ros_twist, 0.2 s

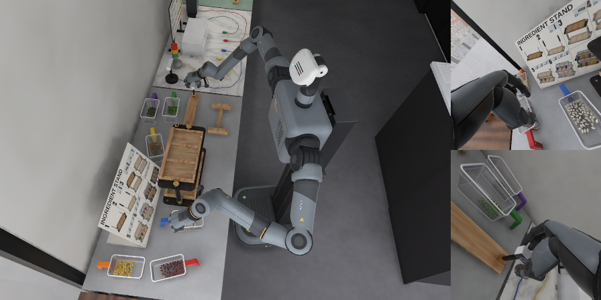R 464 -618 115, -7 -29 -96, 97 -23 0, 43, tips 17 17 123, 26 77 125, 6 77 124, -13 40 67. L 566 318 254, 0 1 -100, -99 -11 0, 20, tips 17 -21 124, 26 -72 125, 6 -44 74, -13 -40 67. Base. Camera 488 742 1462, -10 -54 -84, -99 12 5

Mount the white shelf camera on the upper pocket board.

right_twist: {linear: {x: 0.000, y: 0.000, z: 0.000}, angular: {x: 0.00, y: 0.00, z: 0.00}}
right_gripper: {position: 0.040}
right_thumb: {thumb_x: 0.000, thumb_y: 0.016, thumb_z: 0.002}
right_index: {index_x: -0.002, index_y: -0.013, index_z: 0.001}
right_middle: {middle_x: 0.000, middle_y: -0.009, middle_z: -0.001}
right_ring: {ring_x: 0.000, ring_y: 0.000, ring_z: 0.000}
left_twist: {linear: {x: 0.000, y: 0.000, z: 0.000}, angular: {x: 0.00, y: 0.00, z: 0.00}}
left_gripper: {position: 0.020}
left_thumb: {thumb_x: 0.000, thumb_y: 0.000, thumb_z: 0.000}
left_index: {index_x: 0.000, index_y: 0.000, index_z: 0.000}
left_middle: {middle_x: 0.000, middle_y: 0.000, middle_z: 0.000}
left_ring: {ring_x: 0.000, ring_y: 0.000, ring_z: 0.000}
cmd_vel: {linear: {x: 0.000, y: 0.000}, angular: {z: 0.00}}
